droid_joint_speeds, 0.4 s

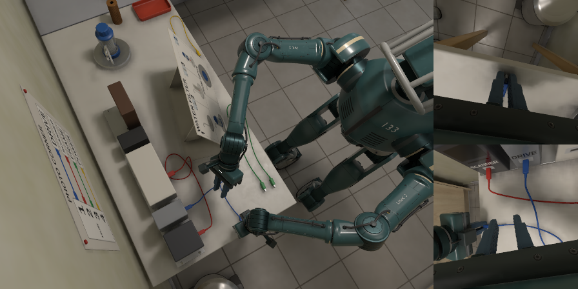R joints 105 28 -112 80 -76 49 -135, 611 -77 135, 35 35 -87, 14 -94 -33, 27. L joints 92 9 -114 56 106 -69 -49, 585 65 14, 3 -3 -100, 100 -6 3, 9. Torso joints 301. Base. Camera 791 45 1134, -24 -25 -94, -84 54 7

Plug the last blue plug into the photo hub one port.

[-0.07, 0.07, 0.09, 0.03, 0.06, -0.08, -0.14, 0.76, 0.02, 0.31, 0.20, 0.35, -0.05, 0.27, -0.43, 1.00, 0.000, 0.000, 0.000, 0.000]
